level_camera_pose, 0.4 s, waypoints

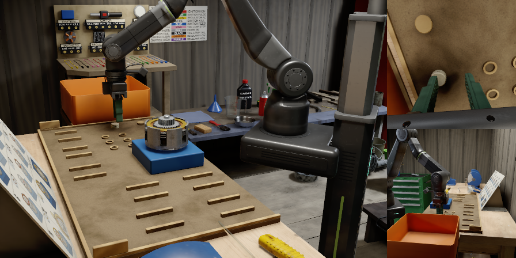R -238 420 1356, 1 100 0, 31 -1 -95, 39. Base. Camera 1357, 1 32 95, 100 -2 0
R441605589501600500531499405039 B500500500

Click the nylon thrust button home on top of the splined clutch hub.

R437606594500600500531500405039
